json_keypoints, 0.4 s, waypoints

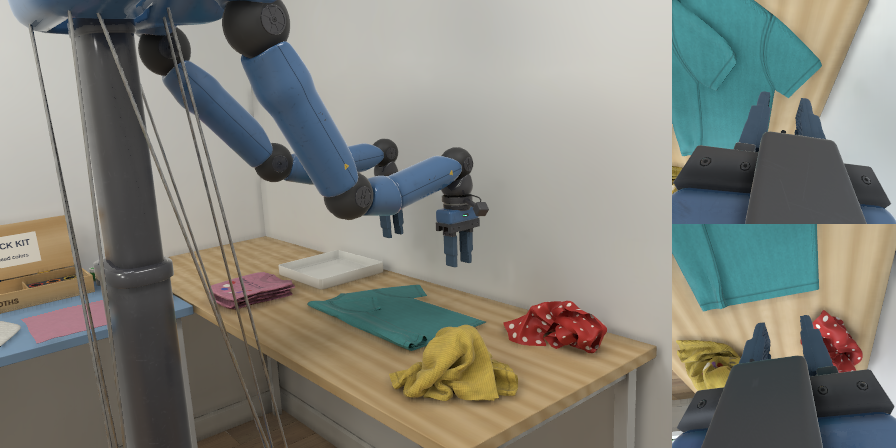R 571 -190 972, 0 0 -100, 100 0 0, 37. L 640 124 983, 7 0 -100, 100 0 7, 32. Base. Camera -458 -1184 1368, 56 81 -20, 81 -58 -7
{"right": {"points": [571.5, -190.0, 1092.3, 542.5, -190.0, 972.4, 599.5, -189.9, 972.1]}, "left": {"points": [631.8, 124.3, 1102.5, 665.8, 124.4, 984.5, 614.0, 124.3, 981.0]}, "base": [0.0, 0.0, 0.000]}

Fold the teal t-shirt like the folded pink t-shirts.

{"right": {"points": [571.0, -190.0, 1091.8, 542.0, -190.0, 971.9, 598.9, -189.8, 971.7]}, "left": {"points": [631.2, 123.7, 1102.2, 666.7, 123.9, 984.3, 611.8, 123.8, 980.6]}, "base": [0.2, 0.4, 0.000]}
